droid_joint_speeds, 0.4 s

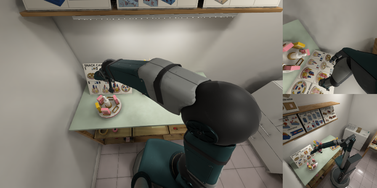R joints -64 14 99 19 -44, 342 541 344, 50 8 -86, -12 99 2, 45, tips 15 6 124, 15 87 125, 7 44 74. Torso joints 671. Base. Head 19 54. Camera 10 197 774, 56 19 -80, 33 -95 0

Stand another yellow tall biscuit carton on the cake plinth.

[0.37, -0.03, -0.20, 0.28, 0.14, 0.53, 0.000, 0.000, 0.000, 0.000, 0.000, 0.000, 0.000, 0.000, 0.000, 0.000, 0.000, 0.000, 0.000, 0.00, 0.00]
